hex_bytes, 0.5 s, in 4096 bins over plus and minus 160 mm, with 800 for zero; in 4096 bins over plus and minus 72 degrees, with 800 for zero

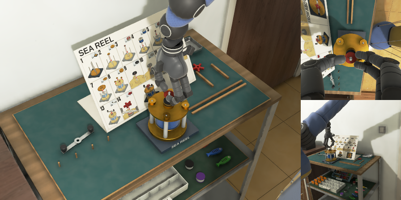R 66 859 853, 0 100 1, 58 1 -82, 22, tips 0 -25 159, 15 20 161, -15 19 160. Base. Camera 1039, 1 72 69, 100 -1 0

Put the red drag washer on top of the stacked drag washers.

8027FD89F800800800F33800800800800800800800800800800800800
